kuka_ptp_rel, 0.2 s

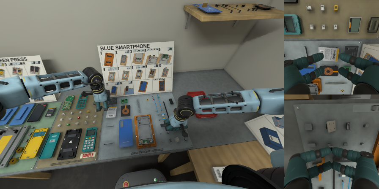R joints 91 60 -123 126 70 -64 -19, 348 -220 17, 0 0 -100, 1 100 0, 0, tips 19 -9 109, 19 8 109, -19 6 108, -19 -6 108. L joints 93 34 -112 87 -86 70 51, 512 156 75, 0 0 -100, 100 -2 0, 31, tips 19 23 109, 19 -24 109, -19 -24 109, -19 24 109. Torso joints 689. Base. Head -8 50. Camera 130 -11 601, 64 -8 -77, -13 -99 0

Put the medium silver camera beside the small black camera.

R: PTP_REL {A1 -0.24, A2 -9.12, A3 3.29, A4 -3.99, A5 3.81, A6 -1.22, A7 4.09}
R: GRIP(0.0)
L: PTP_REL {A1 0.14, A2 0.04, A3 0.09, A4 -0.04, A5 0.16, A6 0.18, A7 -0.13}
L: GRIP(30.6)
SET_torso({t1 -1.9})
